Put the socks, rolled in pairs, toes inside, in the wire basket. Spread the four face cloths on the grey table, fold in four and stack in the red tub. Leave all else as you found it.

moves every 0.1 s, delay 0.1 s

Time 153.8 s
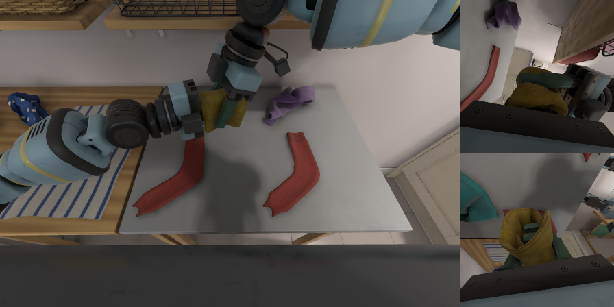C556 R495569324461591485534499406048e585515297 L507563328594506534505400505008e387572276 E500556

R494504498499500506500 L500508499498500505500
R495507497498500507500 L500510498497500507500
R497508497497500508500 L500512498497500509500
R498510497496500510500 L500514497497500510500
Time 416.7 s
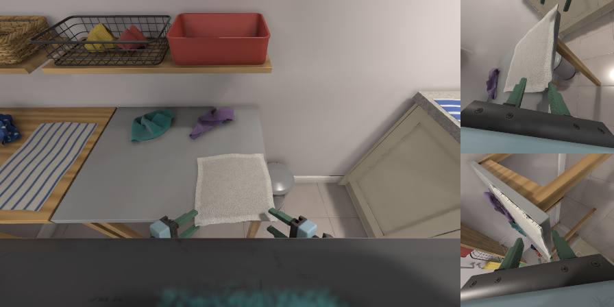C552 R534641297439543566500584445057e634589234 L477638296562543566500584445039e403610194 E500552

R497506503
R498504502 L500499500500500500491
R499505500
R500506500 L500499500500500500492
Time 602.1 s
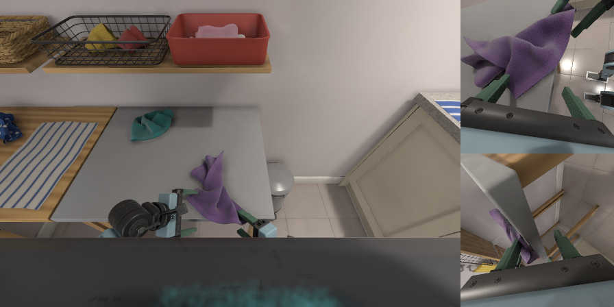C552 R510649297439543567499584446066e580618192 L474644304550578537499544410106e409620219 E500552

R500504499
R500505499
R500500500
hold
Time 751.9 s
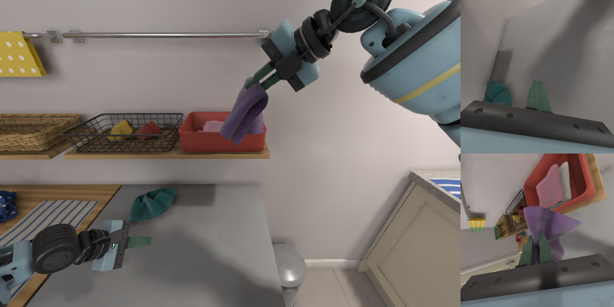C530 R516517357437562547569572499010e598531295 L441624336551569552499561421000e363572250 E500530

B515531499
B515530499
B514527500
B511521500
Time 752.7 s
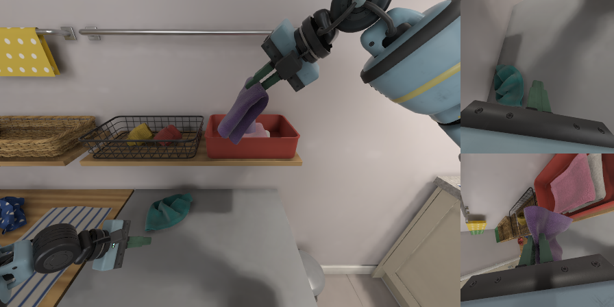C530 R516517357437562546570572499010e599531295 L441625335551568552499561421000e364572250 E500530

hold
hold
hold
hold
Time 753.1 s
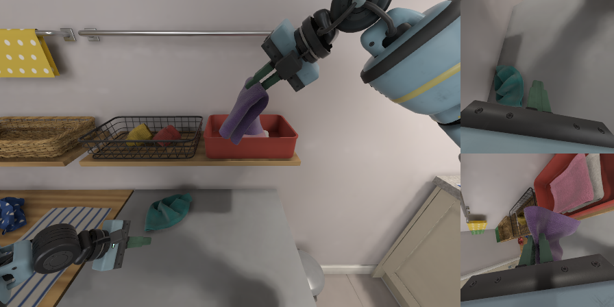C530 R516517357437562547569572499010e599531295 L441625336551569552499561421000e363572250 E500530

hold
hold
hold
hold
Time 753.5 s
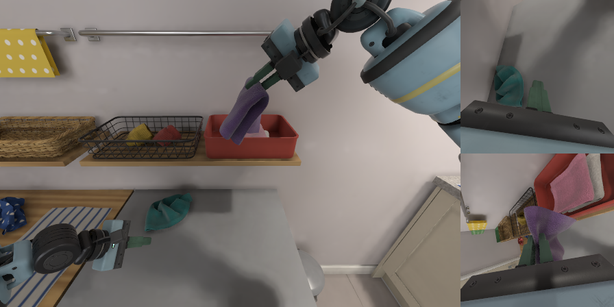C530 R516517357437562547570572499010e599531295 L441625336551569552499561421000e363572250 E500530

hold
hold
hold
hold
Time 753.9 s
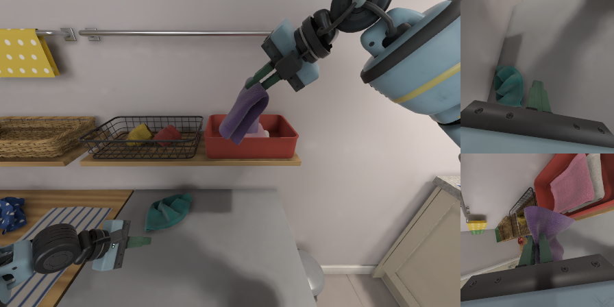C530 R516517357437562547570572499010e599531295 L441625336551569552499561421000e364572250 E500530

hold
hold
hold
hold
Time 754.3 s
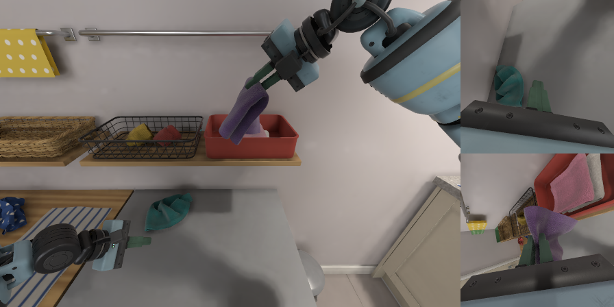C530 R516517357437562547570572499010e599531295 L441625336551569552499561421000e364572250 E500530

hold
hold
hold
hold
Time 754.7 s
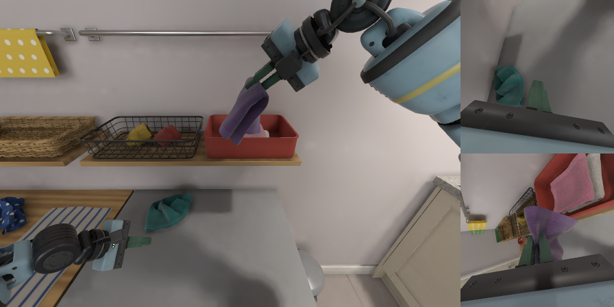C530 R516517357437562547570572499010e599531295 L441625336551569552499561421000e364572250 E500530

hold
hold
hold
R500499503
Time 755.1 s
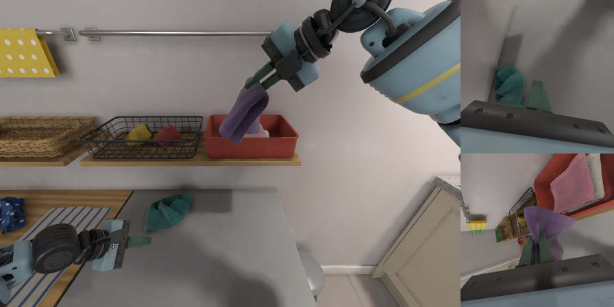C530 R516517357437562547570572499010e599531295 L441625336551569552499561421000e364572250 E500530

R499498506500500500500
R497497510500500501500
R497496514
R497495517500500502500
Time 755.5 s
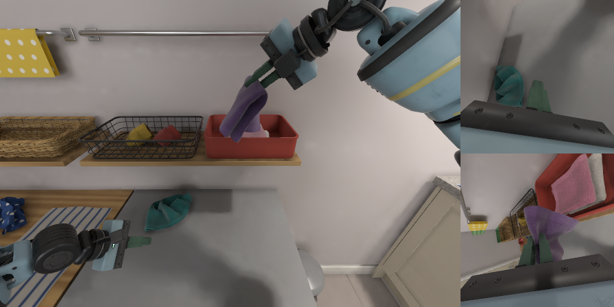C530 R515517360436561546569572499010e597531296 L441625336551569552499561421000e363572250 E500530

R496495518
R496497519500500502500
R495497520501500502500
R496499520501500502500
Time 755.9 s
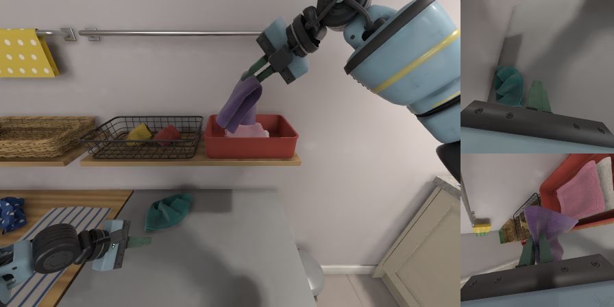C530 R514514368434560546567574499010e591529298 L441625336551569552499561421000e364572250 E500530

R496500519500500503500
R495501519500500503500
R494501520500500503500
R494501521500500503500
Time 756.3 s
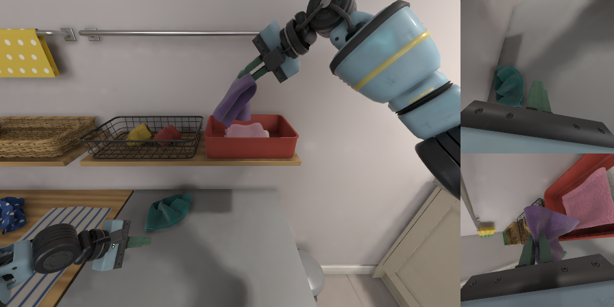C530 R512514376432557546564577500010e584529299 L441625336551569552499561421000e363572250 E500530

R494501521500500503500
R493502519500501504500
R493502515500501504500
R493504513501500504500
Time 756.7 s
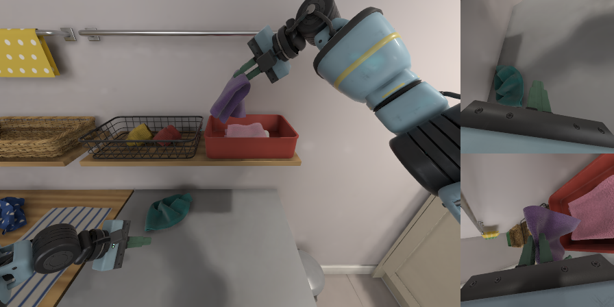C530 R509515385429554546560580499010e575527301 L441625336551569552499561421000e364572250 E500530

R493505510501500504500
R492509509500500504500
R491512508500500504500
R491515507500500504500
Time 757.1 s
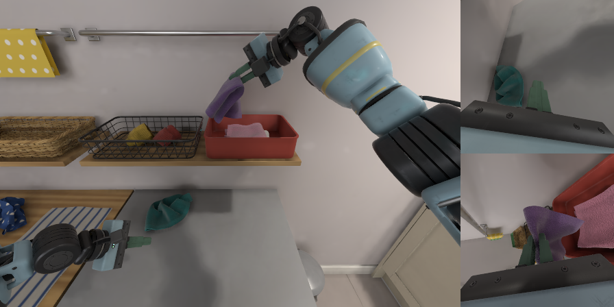C530 R506518390426549546555583500010e569528301 L441625336551569552499561421000e364572250 E500530

R493514506500500504500
R494511503500500504500
R496508502
R498504501
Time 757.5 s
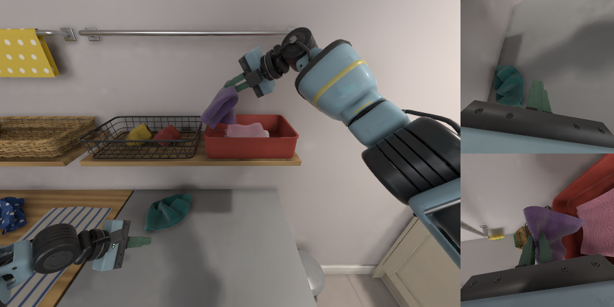C530 R503524393424545546551586500010e569533303 L441625336551569552499561421000e364572250 E500530

R499501500
hold
hold
hold
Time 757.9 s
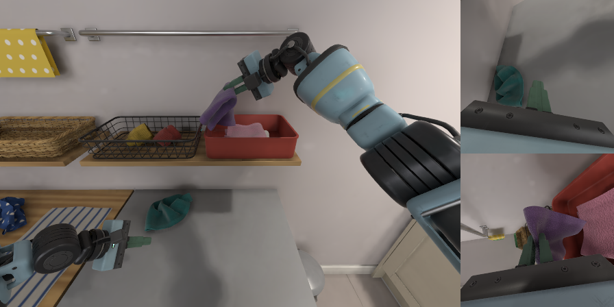C530 R502525393423545546550586500010e569534303 L441625336551568552499561421000e364572250 E500530

hold
hold
R500500500500500501500
hold
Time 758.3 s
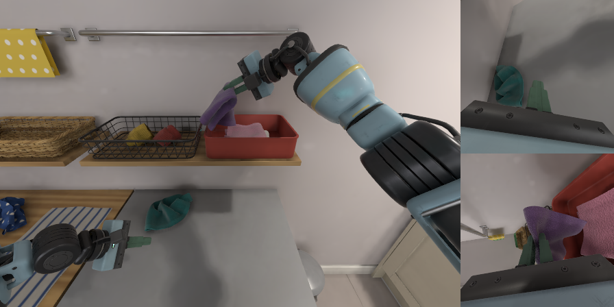C530 R502525393423545546550586500010e569534303 L441625336551569552499561421000e364572250 E500530

hold
R500499500
hold
hold
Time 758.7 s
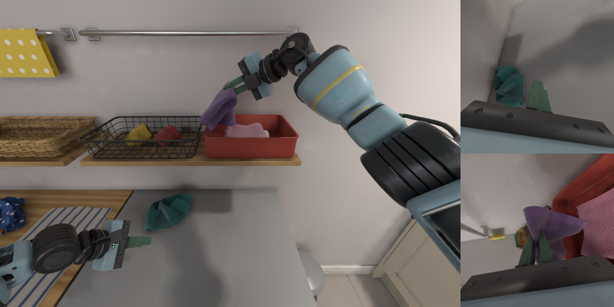C530 R502525393423544546550587500010e569534303 L441625336551569552499561421000e364572250 E500530

hold
hold
hold
hold
hold
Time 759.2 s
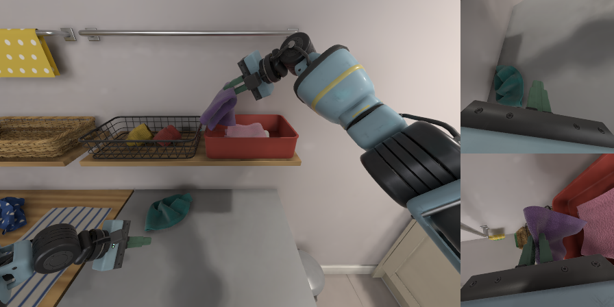C530 R502525393423544546550587500010e569534303 L441625336551569552499561421000e364572250 E500530

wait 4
R498500501500501500500
R496500503501502500500
R494500505502504501500
R492501507503505501500
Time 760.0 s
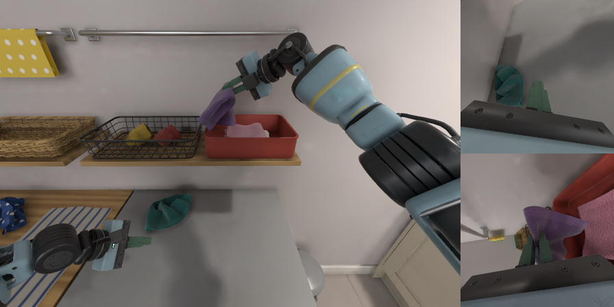C530 R501525394424544548550587500010e568534303 L441625336551569552499561421000e364572250 E500530

R491501507503505501500
R491501506503505501500
R493503505502504500500
R496504504501502500500
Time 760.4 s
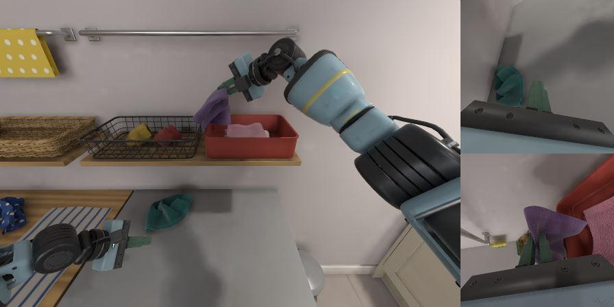C530 R497525397428541556550587499010e567535303 L441625336551569552499561421000e364572250 E500530

R497506504501501500500
R498509503
R498509502500501499500
R500507501
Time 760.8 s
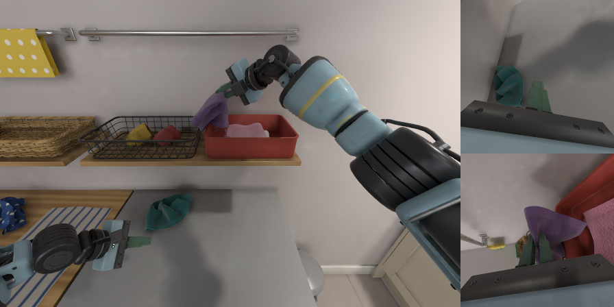C530 R496529398429542557550586499010e566536303 L441625336551569552499561421000e364572250 E500530

R501504500500500499500
R504502499500500498500
R507500497500500498500
R510501496500499498500
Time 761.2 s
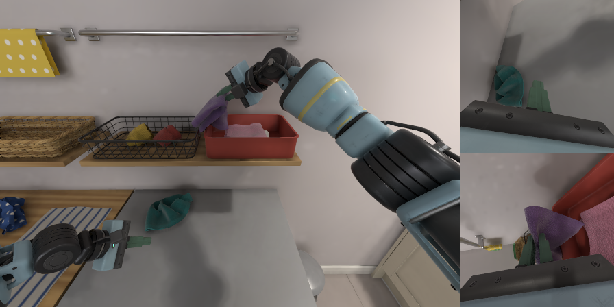C530 R497530398431543558553585499010e566537303 L441625336551568552499561421000e364572250 E500530

R512502495499499497500
R513501495499499497500
R513500495499499496500
R513501495499499496500
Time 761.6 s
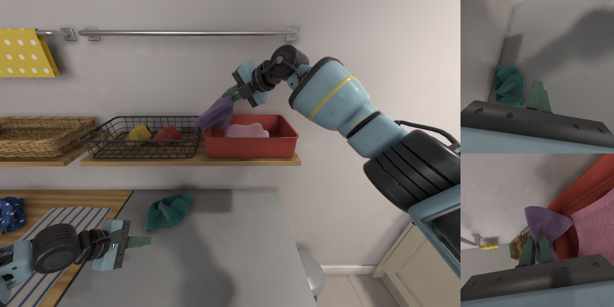C530 R502531396432547556556583499010e572537303 L441625336551568552499561421000e364572250 E500530

R512501496500499496500
R512502497499499496500
R512503497499499495500
R512505497499499494500
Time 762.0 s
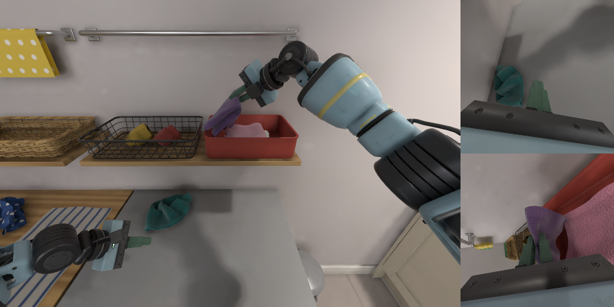C530 R508531394434552555561579499010e575537303 L441625336551569552499561421000e363572250 E500530

R512507497499499494500
R513507497499499494500
R512506497499499494500
R510505498499499495500
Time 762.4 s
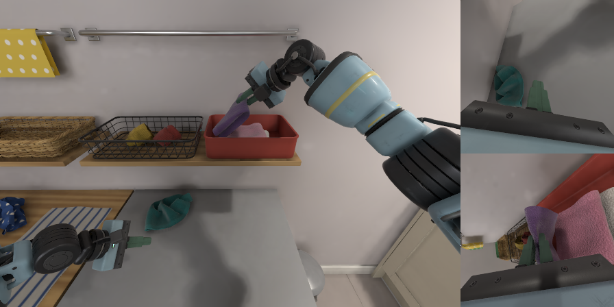C530 R513534393438558553568573499010e579536302 L441625336551569552499561421000e364572250 E500530

R507504499500499496500
R504503499500500497500
hold
R501500500
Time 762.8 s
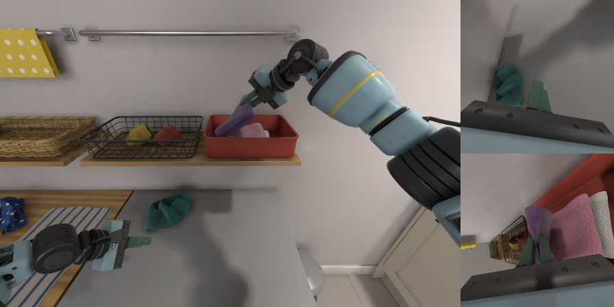C530 R516536392441561552571570499010e580536302 L441625336551569552499561421000e364572250 E500530

hold
R500500500
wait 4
R501502500500499498500
R503503500500499497500
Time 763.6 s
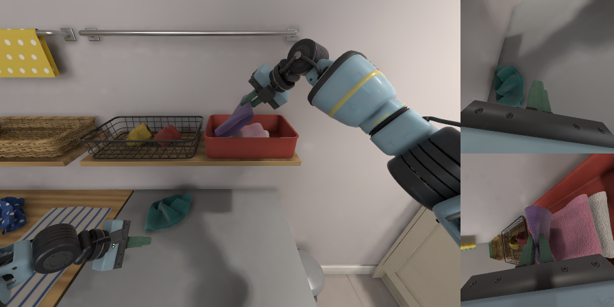C530 R516536392441562552572570499010e580536302 L441625336551569552499561421000e364572250 E500530

R506504499500500496500
R508506499499500495500
R509508500499499494500
R509509500499499493500
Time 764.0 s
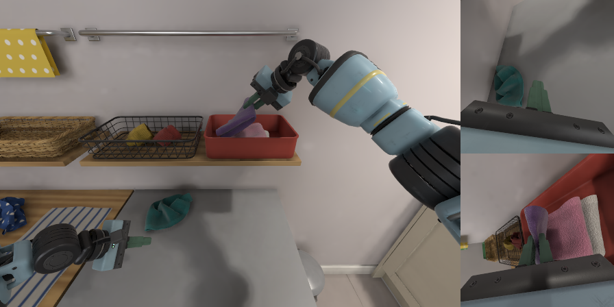C530 R519538392444566551576565499009e580535302 L441625336551569552499561421000e363572250 E500530

R509509499499499493500
R508508499499499493500
R507508500500499494500
R506507500500500494500
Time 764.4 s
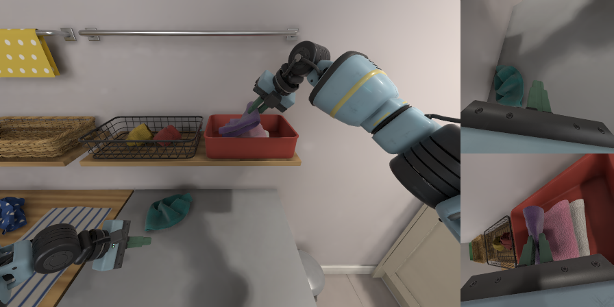C530 R522542392450572549582557500009e580535302 L441625336551569552499561421000e364572250 E500530

R506508500499500494500
R504507501499499495500
R504507501499499495500
R505507501499500495500
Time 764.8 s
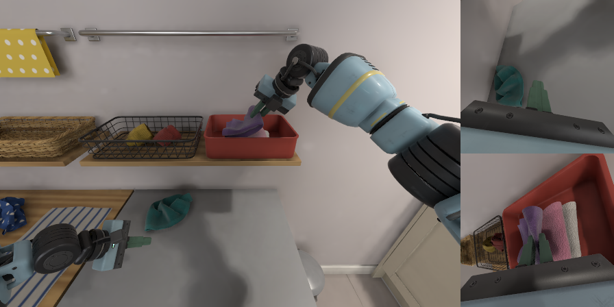C530 R525545392456576548586551500009e580534302 L441625336551569552499561421000e364572250 E500530

R505507501500500495500
R504507501500500496500
R504508501499500496500
R505509501499499495500
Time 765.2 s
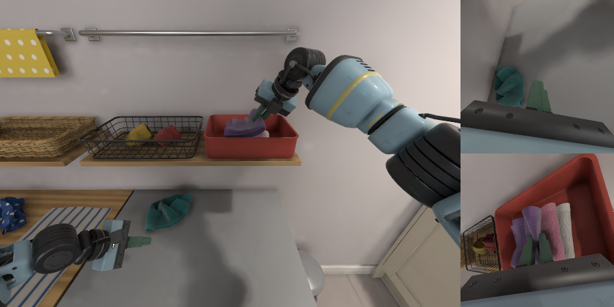C530 R527549392460579547589545499009e579534302 L441625336551569552499561421000e364572250 E500530

R505510502499499494500
R504510501499500495500
R503507501500500496500
R502505501500500497500
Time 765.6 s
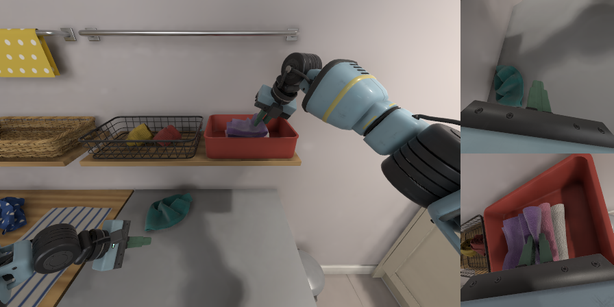C530 R529553393466582546592539499009e577535302 L441625336551569552499561421000e364572250 E500530

hold
R500501500
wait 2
R502500500500500500500
R503500500500500501500
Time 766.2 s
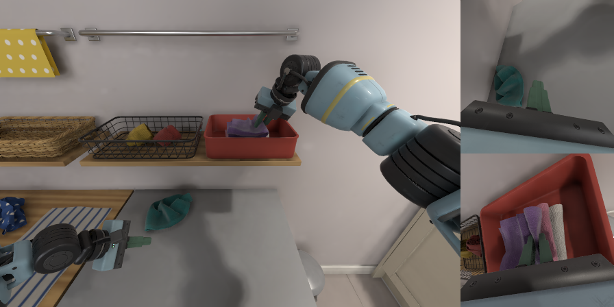C530 R529554393467583546593537499009e577535302 L441625336551569552499561421000e364572250 E500530

R504499500500500502500
R505499500500500502500
R506499500500500503500
R505500500500500503500
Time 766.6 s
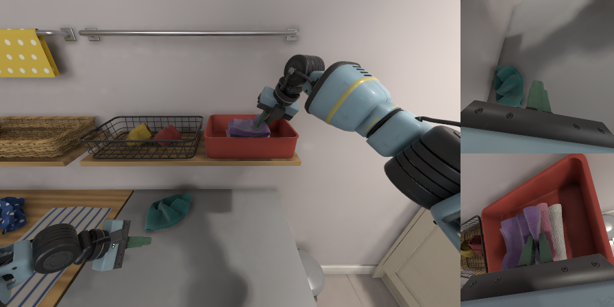C530 R530553393465582546592540499009e579535302 L441625336551568552499561421000e364572250 E500530

R504500500499500502500
R503500500
R502499500500500501500
hold
